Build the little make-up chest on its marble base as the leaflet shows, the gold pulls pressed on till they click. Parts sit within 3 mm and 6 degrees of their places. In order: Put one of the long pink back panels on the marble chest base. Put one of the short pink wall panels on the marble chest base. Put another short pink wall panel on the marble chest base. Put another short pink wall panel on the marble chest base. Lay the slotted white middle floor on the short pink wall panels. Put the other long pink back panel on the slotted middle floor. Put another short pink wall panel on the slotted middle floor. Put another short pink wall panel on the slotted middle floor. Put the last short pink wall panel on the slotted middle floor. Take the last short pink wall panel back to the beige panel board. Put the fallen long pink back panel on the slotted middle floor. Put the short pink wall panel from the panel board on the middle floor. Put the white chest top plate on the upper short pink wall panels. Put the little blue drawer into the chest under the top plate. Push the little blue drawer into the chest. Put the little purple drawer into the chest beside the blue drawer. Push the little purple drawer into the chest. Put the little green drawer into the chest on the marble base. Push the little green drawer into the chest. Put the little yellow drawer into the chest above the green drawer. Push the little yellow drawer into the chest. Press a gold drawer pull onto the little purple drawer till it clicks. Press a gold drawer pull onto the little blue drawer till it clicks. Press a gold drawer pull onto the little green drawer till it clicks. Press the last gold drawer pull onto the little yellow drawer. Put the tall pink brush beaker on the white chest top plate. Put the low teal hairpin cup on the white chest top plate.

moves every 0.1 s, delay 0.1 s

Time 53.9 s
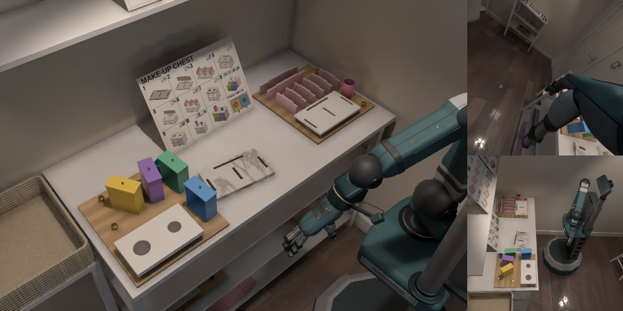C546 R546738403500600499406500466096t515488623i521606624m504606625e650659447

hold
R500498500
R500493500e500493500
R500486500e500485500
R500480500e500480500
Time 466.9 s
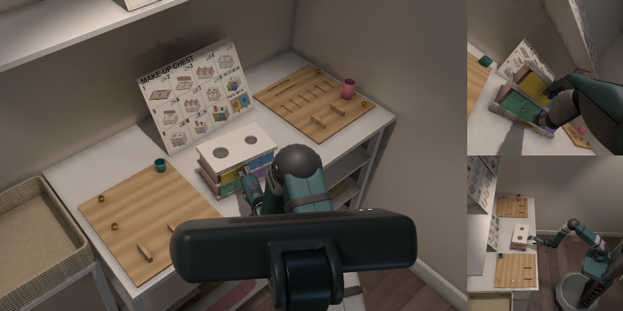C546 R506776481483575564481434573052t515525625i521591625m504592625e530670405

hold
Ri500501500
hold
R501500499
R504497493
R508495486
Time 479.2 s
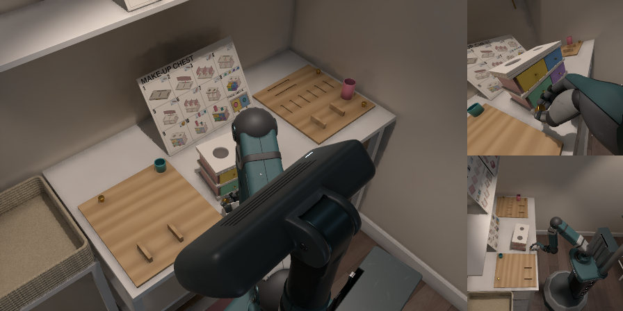C546 R495783472432549555566507575011t515532624i524558626m506558625e511672435

R542506521507518519500
R543506520507517519500
R542506518507516518500
R538505515507513516500
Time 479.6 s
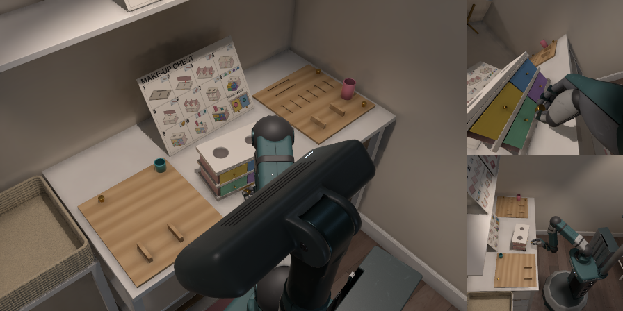C546 R513785482439523576579522557011t515532624i524558626m506558625e522683440

R533504513506511513500
R522505514504507510500
R511505516503504507500
R503503514502501504500
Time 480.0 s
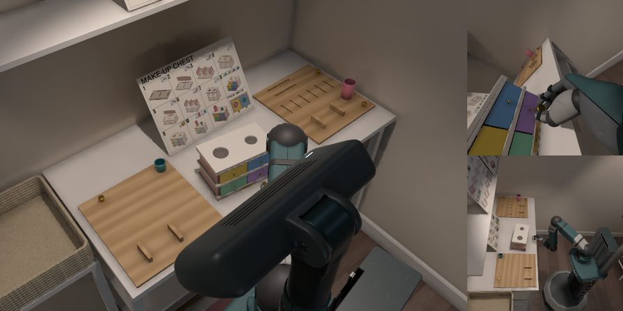C546 R527786489449504586581535547011t515532624i524558626m506558625e530690442

R499502510
R498502506
hold
hold
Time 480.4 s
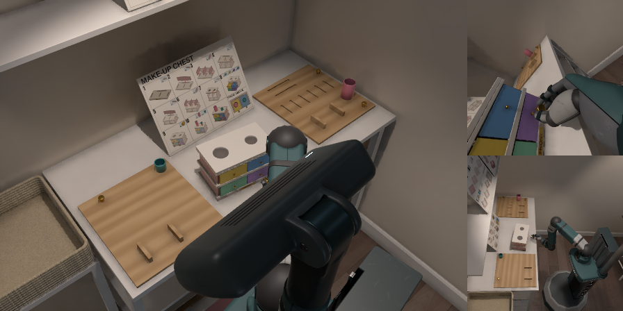C546 R527787494450500586580537547011t515532624i524558626m506558625e529692442

hold
R499499502499500501500
R497499505498500503500
R496500506498500503500
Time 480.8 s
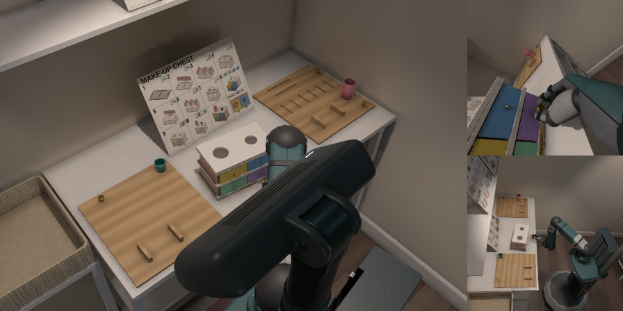C546 R526787495449500586580539546011t515532624i524558626m506558625e529691442

R496500506499499502500t501517495i499491497
R496500506
R497500505
R497500504t501511497i498494498m500496498
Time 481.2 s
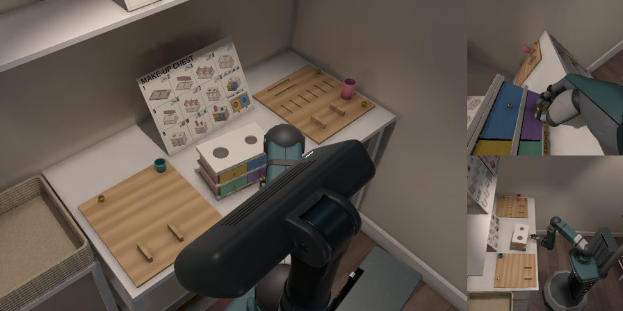C546 R525787497449500586578541547011t515533624i525558626m506559625e528690442

R497500504
R499500502500500500500
hold
R500499500
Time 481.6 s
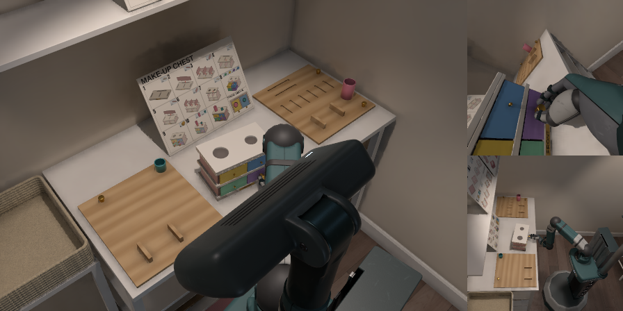C546 R524788499448500586578541547011t515532624i524558626m506559625e527690442

hold
hold
hold
R499500501
R499500502500500500500
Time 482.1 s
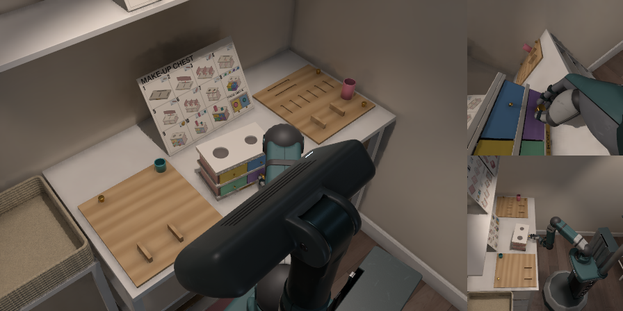C546 R524787499448500586578542547011t515532624i524558626m506559625e527690442

R498500503
R498499504
R498500504500500500500t502513496i499493497m500495498
R497500504t502514496i499492498m500494498
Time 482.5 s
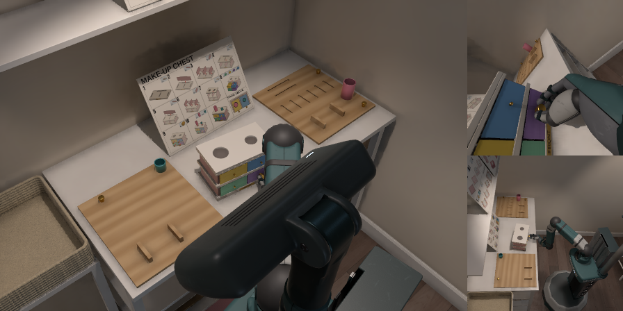C546 R523787499448500585578542547011t515532624i524558626m506559625e527690442

Rt502516495i498491497
R498499504500500500500m500493497
hold
hold
R501499500
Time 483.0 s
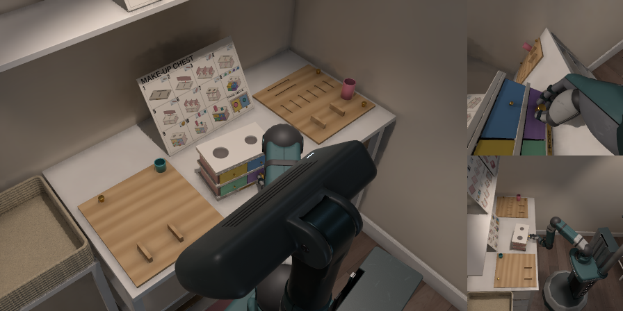C546 R523788500448500585577542547011t515533624i524558626m507559625e527690442

R503499496500501500500
R504500494
R503500494t502511497i498493498m499495499
hold
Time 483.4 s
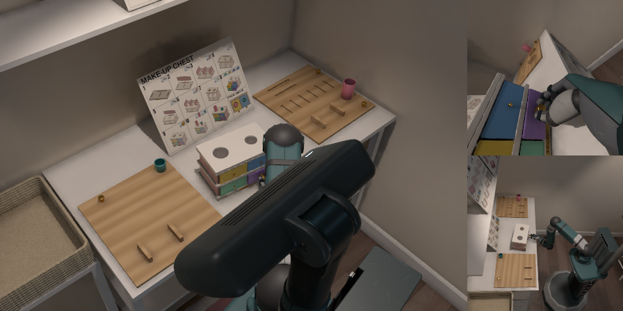C546 R524787498449500586578542547011t515533624i524558626m507559625e527690442

R500500499m499495498
hold
hold
R499500502
R498500504
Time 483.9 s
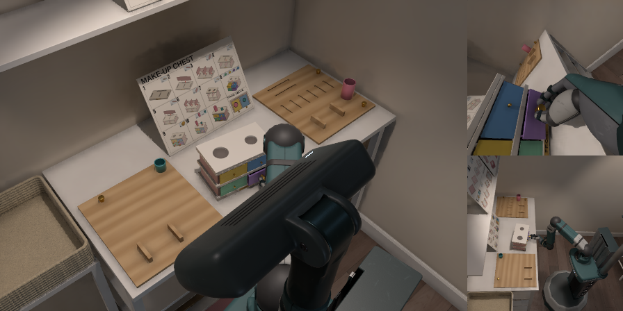C546 R524787497449500586578542546011t515532624i524558626m506559625e528690442

R497500505
R497499505500499500500
hold
hold
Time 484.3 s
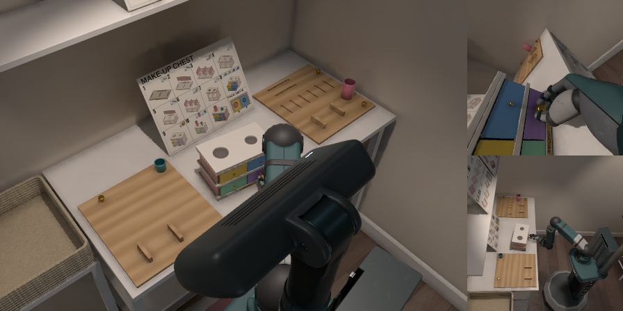C546 R523787499448500585578542547011t515532624i524558626m506559625e527690442

R500500501t502513496
hold
Rt502510497i499494498m500496498
Rt501503499i500498499m500499499
Rt500499500i500501500m500501500
Rt500497500i500503500m500503500
Rt500495500i500505500m500505500
Rt500491500i499512499m500510500
Rt500495500i499509499m500507500
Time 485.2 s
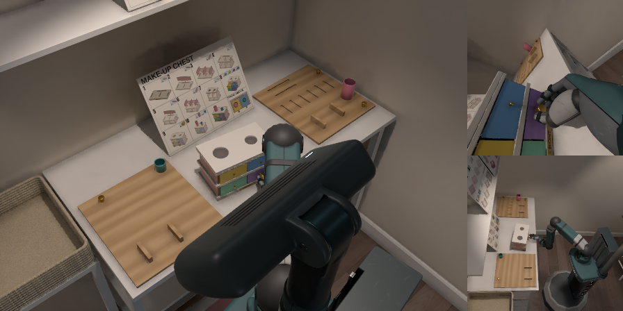C546 R523787500448500585578542547017t515529624i524561626m506562625e527690442

Rt501498500i500505500m501503500
Rt501501500
Ri500499500
Rt500501500
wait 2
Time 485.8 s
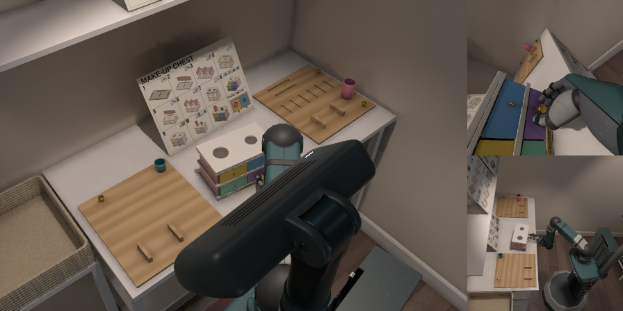C546 R523787500448500585578542547028t515525624i524569625m507568625e527690442

R504500493500501500500t500498500i500502500m500502500
R509499485500502500500
R510494480500502499500
R508488478500502499500
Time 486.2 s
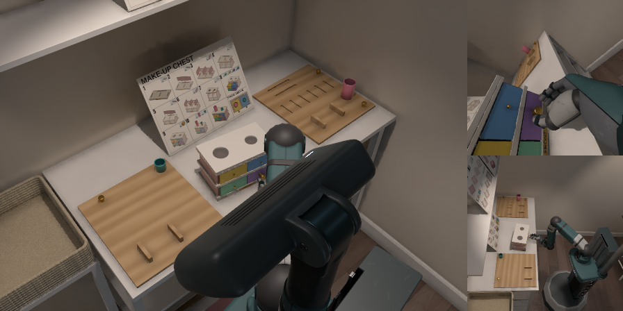C546 R526787495450501586579542546031t515524625i524570625m507570625e528690442

R500475481499500497500
R491461486498497495500
R485450487497495493500
R481443487496493491500
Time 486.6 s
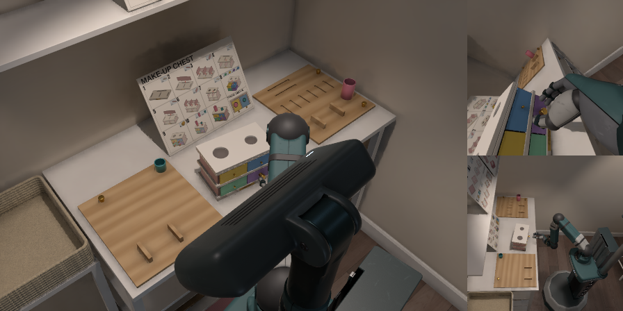C546 R525774487448506585580538546032t515523625i524570625m507570625e529678438

R474445491495491488500
R468453496495488486500
R461466503494485483500
R455478509494483480500
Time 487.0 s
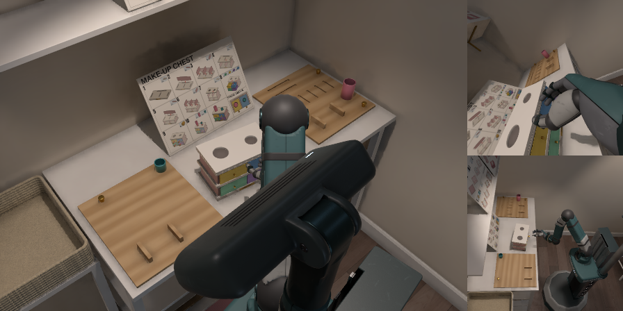C546 R513753484439524576579527555032t515523625i524570625m507570625e523650420

R452488511494481479500
R450494512494480479500
R448497511495479479500
R446498509496478479500
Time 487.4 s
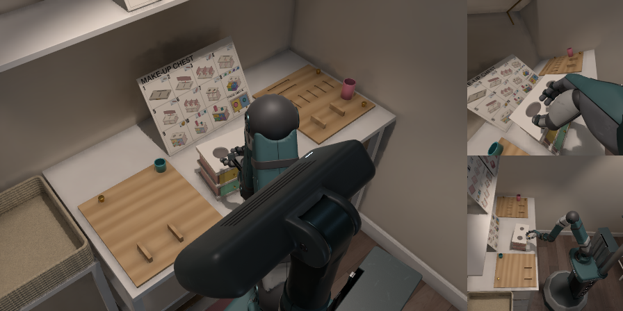C546 R492749488432550554566509575032t515523625i524570625m507570625e515640408

R445497507497478479500
R444497505497477479500
R443498502498476480500
R441498499499476480500
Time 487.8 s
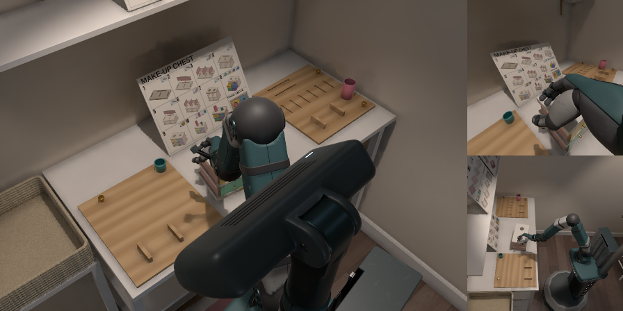C546 R469749490439574528538496593032t515523625i524570625m507570625e508638404

R440499496500475481500
R440499494500475481500
R440501492501474481500
R438505490502474482500
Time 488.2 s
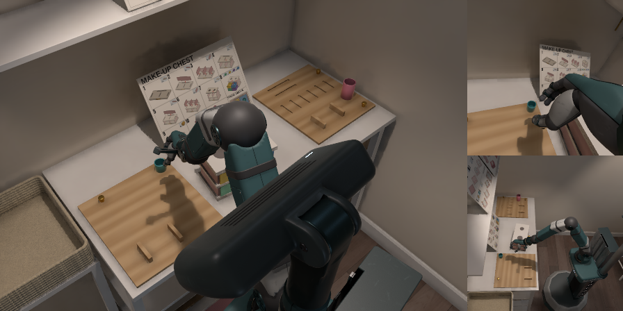C546 R445749487457590508498490600032t515523625i524570625m507570625e500640403

R438511490502474484500
R438517490502475485500
R439525491503476486500
R440531493503477488500
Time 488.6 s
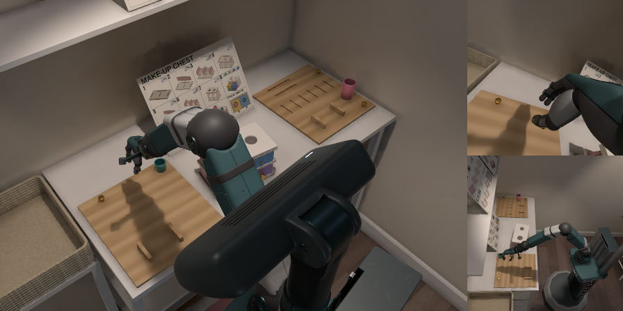C546 R419755483480598498458493591032t515523625i524570625m507570625e488647405

R444536495502481490500
R450538497502484492500
R460536498502487494500
R470531499502491496500
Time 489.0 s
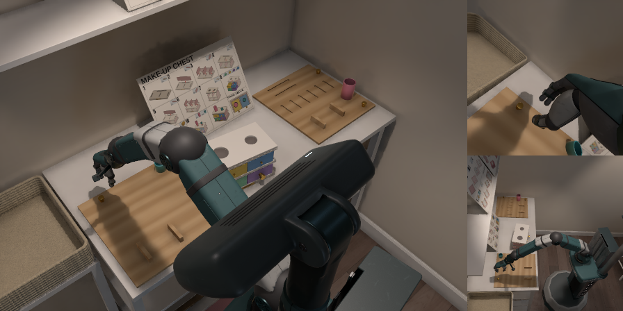C546 R397770481496600498434499575032t515523625i524570625m507570625e473664411

R481521500501495498500
R488513500501497499500
R495507500
R498503500
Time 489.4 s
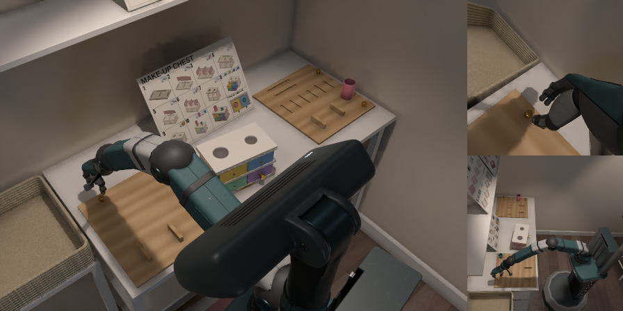C546 R390777481500600499428501569032t515523625i524570625m507570625e466675413

hold
hold
R500508500
R501515500
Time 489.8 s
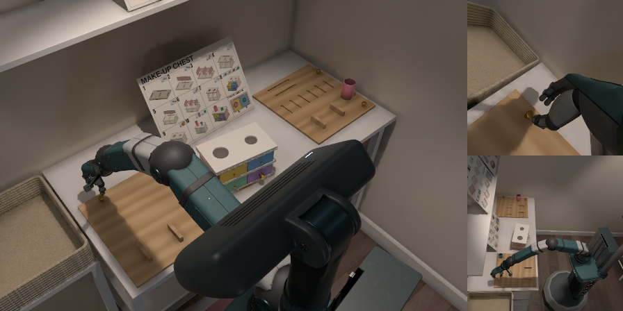C546 R390778481500600500428500570032t515523625i524570625m507570625e466676413

R501521500
R500524500
R500520500
R500514500
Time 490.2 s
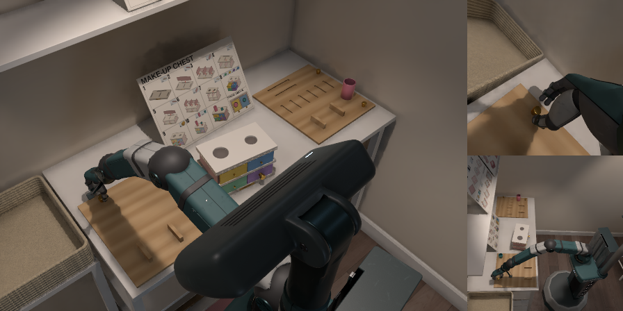C546 R390788481500600499428500570032t515523625i524570625m507570625e464681415

R500507500
hold
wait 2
Rt500506500i500495500m500495500
hold
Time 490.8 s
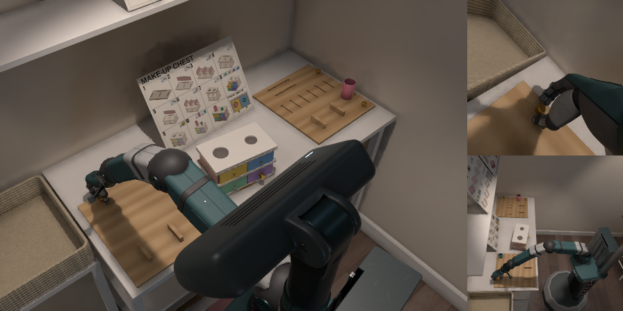C546 R390790481500600500428500570032t515523625i524570625m507570625e464684415

Rt500506500i500495500m500495500
Rt500505500i500495500m500495500
Rt500504500i500495500m500495500
Rt500504500i500495500m500495500
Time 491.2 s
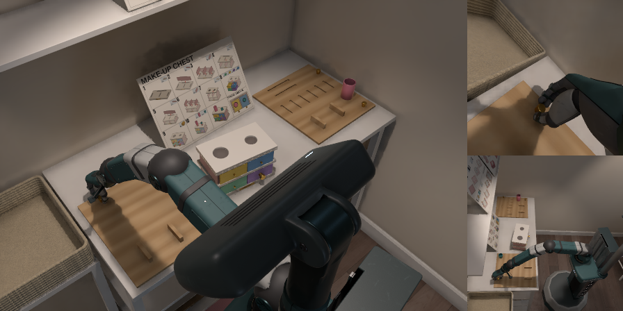C546 R390790481500600500428500570019t515530625i524564625m507564625e464684415

Rt500505500i500495500m500495500
Rt500501500i500499500m500499500
Rt500507498i499497499m500498499
Rt501513495i499495497m499495497
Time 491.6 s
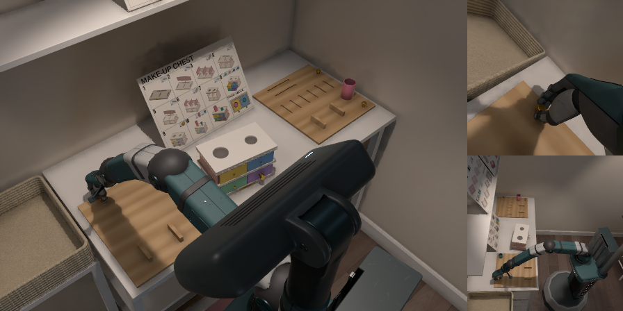C546 R390790481500600500428500570014t515532625i524561626m507560626e464684415

Rt501517494i499493497m499493496
Rt501515495
Rt501515495i499491498m500493497
hold
